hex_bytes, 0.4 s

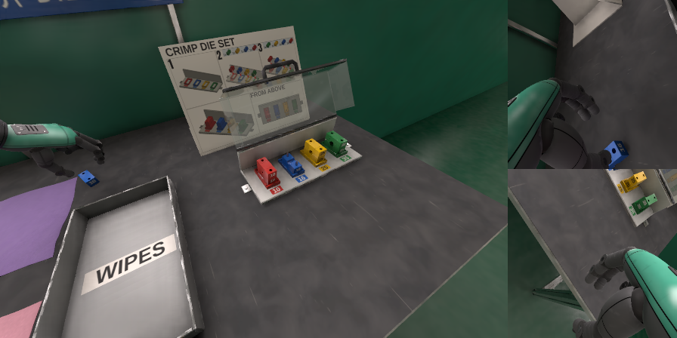R 428 226 92, 25 96 -10, -71 25 66, 47, tips 15 16 124, 24 78 126, 6 78 125, -10 40 66, -22 39 59. L -447 270 304, -20 97 16, -63 0 -77, 48, tips 15 -15 124, 23 -78 125, 7 -78 125, -10 -40 66, -21 -39 59. Base. Head 12 28. Camera 341, -5 71 70, 100 6 0

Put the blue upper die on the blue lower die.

8008008008008008008288008008008008008008008008008008008008008008006998FB97F7B27FB71580B800800800800800800800800800800800800800800800800800800800800
